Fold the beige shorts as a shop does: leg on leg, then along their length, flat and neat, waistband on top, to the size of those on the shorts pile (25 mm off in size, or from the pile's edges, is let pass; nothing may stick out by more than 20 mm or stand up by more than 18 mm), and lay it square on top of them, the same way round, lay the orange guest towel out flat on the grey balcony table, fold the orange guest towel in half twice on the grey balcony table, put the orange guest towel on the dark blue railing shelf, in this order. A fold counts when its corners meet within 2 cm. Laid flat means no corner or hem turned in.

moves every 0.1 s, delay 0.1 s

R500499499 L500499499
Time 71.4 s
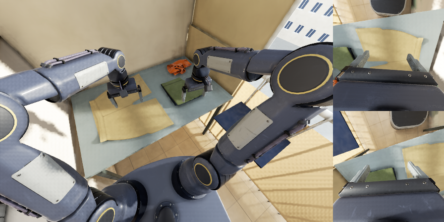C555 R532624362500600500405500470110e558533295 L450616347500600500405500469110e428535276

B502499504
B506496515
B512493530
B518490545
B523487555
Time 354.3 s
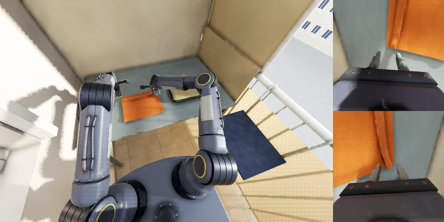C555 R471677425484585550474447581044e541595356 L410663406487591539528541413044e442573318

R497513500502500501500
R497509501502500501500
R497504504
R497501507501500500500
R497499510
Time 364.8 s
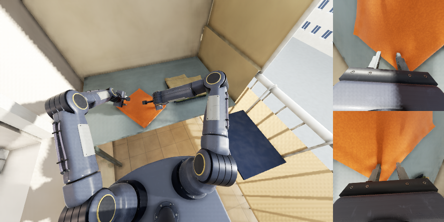C555 R477684397486587548475450583044e551593355 L419684405514587548474550417043e412582317

R501500481500511500500 L507501503500512499500
R500500480500511500500e492504502 L508500502500511500500
R499500480500511500500 L509501502501511500500
R499500481500511500500 L509501502501511500500
R499500480500511500500 L508500501500511500500
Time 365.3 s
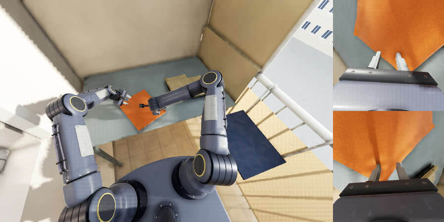C555 R477684387496587550493450586044e546593356 L422684407525587544457550425043e408588317

R499500479500511500500 L510501501500511500500
R499500480500510500500 L510501500500510500500
R499500480500509500500 L510501498500510500500
R499500480500509500500 L511501496500509500500
R499500480500509500500 L511501494500509499500
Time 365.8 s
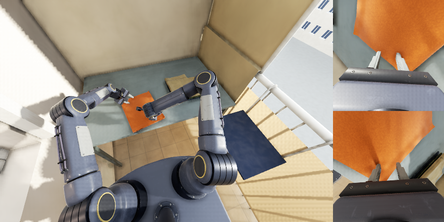C555 R477684377506586550510450586044e540593356 L427684408532587538443550434043e408592318

R499501480500509500500e489507502 L511501493500509499500
R499500480500507500500 L509501492500508500500e496504499
R501500480500506500500 L510501490500506500500e496501498
R502501483500505500500 L508501489499504500500
R501500486 L507501489499503500500
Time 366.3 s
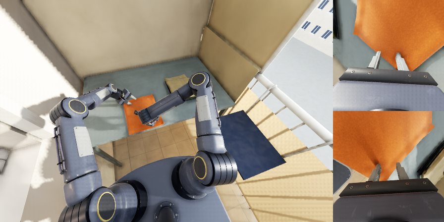C555 R477684367513586549522450583044e535595357 L432684404538586533435550443043e406593317

R501500489499502500500 L506501491500503500500
R501500492 L504500493
hold
hold
L501501498
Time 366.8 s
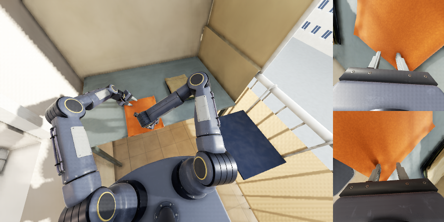C555 R477684362515587548525450583044e533595357 L434684401539587532433550446043e405590316

hold
L501500498499500500503
R500497499 L501497498
R500492498500500500503 L501492498500499500500
R500486498501499500500 L500486497
R501483498501498500504 L500482496501497500500
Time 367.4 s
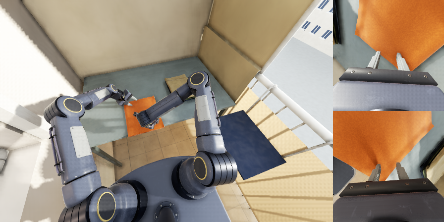C555 R477682362515587547525450583044e533594356 L434682400538587532433550445046e405589316

R501485498501497500500 L500482493501493499500
R502489497502495500500 L499485489501490499504
R503491496502494500500 L498488484502488499500
R504492495503494500504 L498489479503486498500
R504493495503493500500 L498490474502486498500
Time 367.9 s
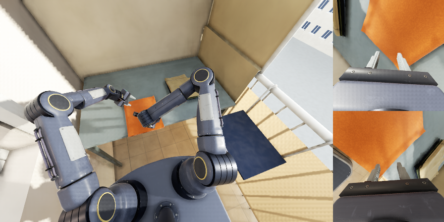C555 R478675360511585551518448583052e536588355 L433674395534585540444553436050e404577311

R505494495503493499500 L497491471502486499504
R506495494503493499500e507498500 L498492469502486499500
R506495494503494500504e508498500 L499493467502487498500
R506496494502494500500 L500494466503487498500
R506497494503493500500 L499496466503486499504
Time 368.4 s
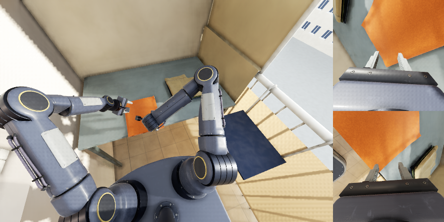C555 R481673358504582557507443582056e539586354 L432670379524582552464557426054e403563301

R506498494503493500500 L501497468502486499500
R506498495503493499503 L502498469502487499500
R506499496503493499500 L503499469502486499500
R506499496503493500500 L503500470503486500503
R506500497503493501500 L504501469503486500500
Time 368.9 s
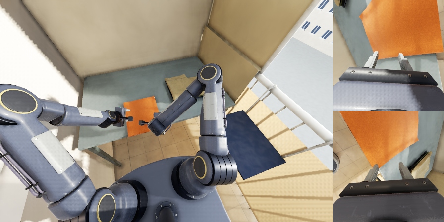C555 R484672356497579561496439579059e542583353 L432669362511579560486561422061e406554294

R506500497503492501504 L505502468503486500500
R506500496503492501500 L505502468503485500500
R506500496503492500500 L505503467503485500503e514502510
R506501496503493500500 L505505469503486501500
R505501496503493501503 L504506473503486501500
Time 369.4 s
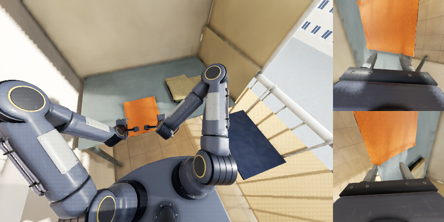C555 R487672354487575564485434574063e546582353 L434670344493575566507566425064e411553296

R503502495503492501500 L503506477503485500500
R503504494503493500500 L503507480503486500500
R503510492502496500500 L503513485502492500500
R503518490 L503521488501497500500
R502526492e493534510 L502527492
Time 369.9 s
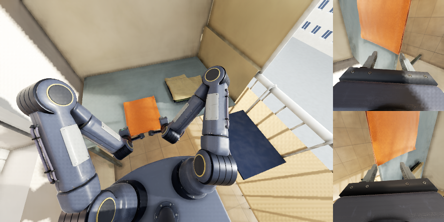C555 R489675352479572566478431569066e548586354 L436675335480572566522569431064e418561307

R501530495 L501530496
R499529502 L499528503
R497524509 L497524509
R496515513 L496515513
R495506514500499500500 L495506514
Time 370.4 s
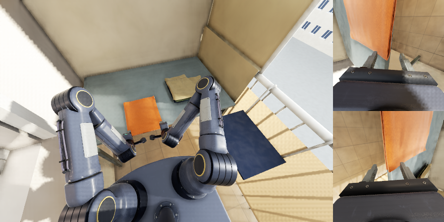C555 R489691352479572566478431569066e545602357 L436691335479572566522569432064e419579318

R495500512 L496501512
R497499509 L497499509
R498499505 L498499505
hold
hold
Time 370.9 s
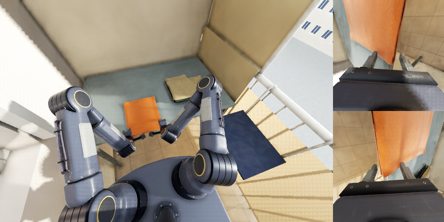C555 R487692358479572566478431569066e546600357 L434692341479572566522569431064e418578317

hold
hold
hold
L501499499
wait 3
R500498499500500500492 L500498499500500500494
R500496499500500500481 L500497499500500500483
R500495498 L501495498
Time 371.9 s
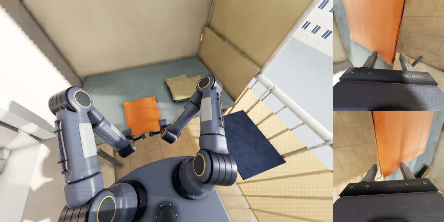C555 R487691358479572566478431569066e546600357 L434691341479572566522569431064e418578317

R501495497501500500471 L501495497500500500473
R501495496 L501495496
R501495496500500500490 L501495496500500501482
R501496497 L501495497
R502496497500500500493 L501496497500500500492
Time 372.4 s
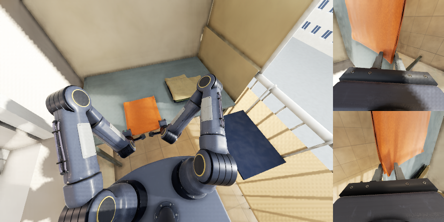C555 R487689356479572566478431568029e546598357 L435689339479572566522569431030e418576316

R501496496 L500496496
R501496497500500500492 L500497496500500500493
R500497498 L501497498
R500498498 L501498498
R500498498
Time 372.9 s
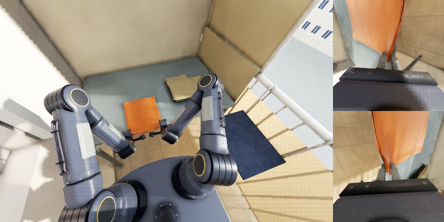C555 R488687355479572566478431569014e546597357 L435687338479572566522569431015e419574316

L500499499
hold
R500499499500500500493 L500499499501500500493
R500499499500500500493 L500499499501500500493
R500499499500500500493 L500499499500500500493
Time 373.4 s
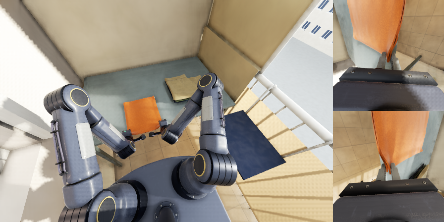C555 R488687355479572566478431569014e546596357 L435687338479572566522570432015e419574315

R500499499500500500494
hold
hold
hold
R500499499501500500490
hold
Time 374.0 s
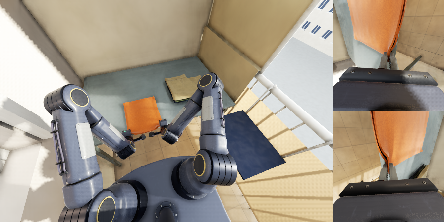C555 R488687355479572566478431569006e546596357 L435687338479572566522570431007e419574315

R500500499500500500500
hold
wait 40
R500498499 L500498499
R500497499
L500498499
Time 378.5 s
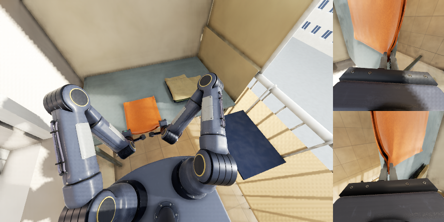C555 R488687355479572566478431569005e546596357 L435687338479572566522570432007e419574315

hold
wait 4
R500500500
hold
hold
hold
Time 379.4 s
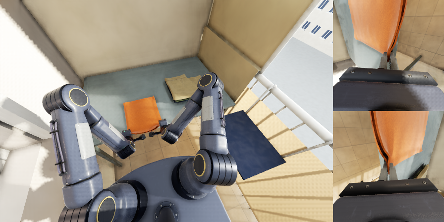C555 R488687355479572566478431569005e546596356 L435686338479572566522569431007e419574315

R500497501500500500500 L500497501499500500500
R499494503499500500500 L499495503499500499500
R499491505497500499500 L498491505498500499500
R498489508496500499500 L497489507496500499500
R497486511496500498500e509478492 L496486510495500499500
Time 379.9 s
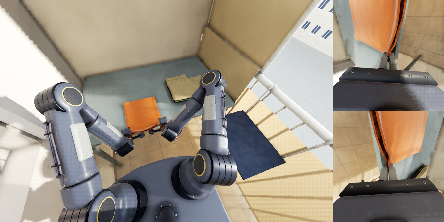C555 R487685357479574564477432570005e548592355 L435684339479574565522568430007e418570312

R497484513495500498500 L495483513495500498500
R496482513494500498500 L494482513494500498500
R495482513494500498500 L495483513493500498500
R495482514493500498500 L495482514493500498500
R495482514493500498500 L495482514493500498500
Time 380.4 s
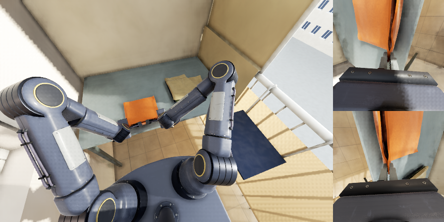C555 R485675365482581556475442577005e552578350 L432675347482582555525558422007e418555301

R495482514493500497500 L495483513493500498500
R495483514493500497500 L495484513493499498500
R496487512494500498500 L496487511494499498500
R497490510495500499500 L497489511496500499500e521493497
R497491509496500499500 L496490511496500499500e504498498
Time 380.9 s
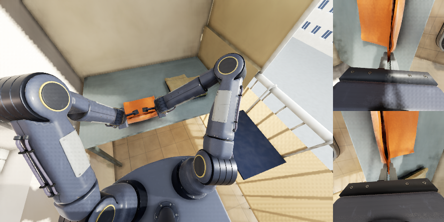C555 R482667372486588545473452584005e552567344 L429667355485588545527547416007e431545294

R496490511495500498500 L496491512495500498500e478503499
R495488515493500497500 L495490514493500498500
R494488518492500497500 L493488516492500497500
R494489518492500497500 L494489517491500497500
R495493518492500497500 L494493518492501497500
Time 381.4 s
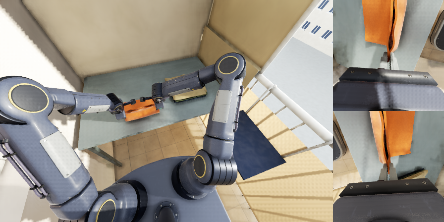C555 R480661381489593535472464589005e552566343 L427661363489593534529536411007e419547293

R494497518492500498500 L494498518493501497500
R494501519493500498500 L494501519493500498500
R494505519494500498500 L494505519493500498500
R494509519494500498500 L494509519494500498500
R494510519494500498500 L493511519495500498500
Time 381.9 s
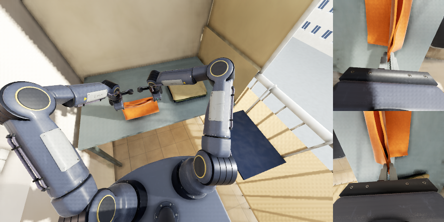C555 R477661390493597522470476593005e548574349 L424661373493597522530523407007e410557300

R494511518495500498500 L494511519495500498500
R494512516496500498500 L494512517496500499500
R495513516496500498500 L494513516496500499500
R495514516497500499500 L495514516497500499500
R496515515497500499500 L495514514497500499500
